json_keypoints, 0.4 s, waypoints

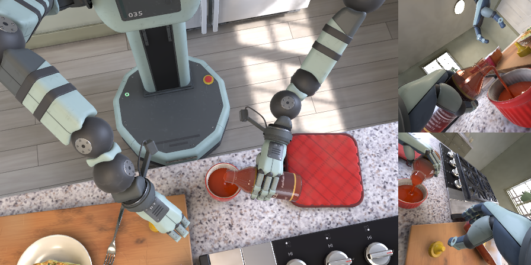R 611 -37 1066, -1 0 -100, 77 64 -1, 52, tips 12 7 105, 17 71 105, 3 72 105, -11 72 103. L 574 162 988, 54 -40 -74, -73 22 -65, 37, tips 14 -17 103, 17 -70 104, 3 -64 105, -10 -66 102. Camera 736 15 1923, -32 5 -95, 19 98 -2
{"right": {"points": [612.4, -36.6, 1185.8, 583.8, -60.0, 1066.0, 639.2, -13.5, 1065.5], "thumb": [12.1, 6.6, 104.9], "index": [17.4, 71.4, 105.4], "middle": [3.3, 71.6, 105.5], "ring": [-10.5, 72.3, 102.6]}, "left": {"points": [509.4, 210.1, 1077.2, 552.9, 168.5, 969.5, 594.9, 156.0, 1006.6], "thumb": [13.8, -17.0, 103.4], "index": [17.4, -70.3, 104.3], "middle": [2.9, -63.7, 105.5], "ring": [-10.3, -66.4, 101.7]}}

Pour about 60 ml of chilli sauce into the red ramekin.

{"right": {"points": [612.2, -36.8, 1185.9, 583.3, -60.4, 1066.1, 639.3, -13.4, 1065.6], "thumb": [12.2, 6.1, 104.1], "index": [17.3, 70.9, 105.0], "middle": [3.3, 71.0, 105.1], "ring": [-10.5, 72.5, 102.6]}, "left": {"points": [511.8, 215.5, 1081.6, 557.1, 164.2, 980.7, 589.5, 157.1, 1008.0], "thumb": [17.2, -55.0, 88.3], "index": [17.4, -52.4, 102.9], "middle": [3.8, -51.2, 101.8], "ring": [-10.2, -62.1, 101.4]}}
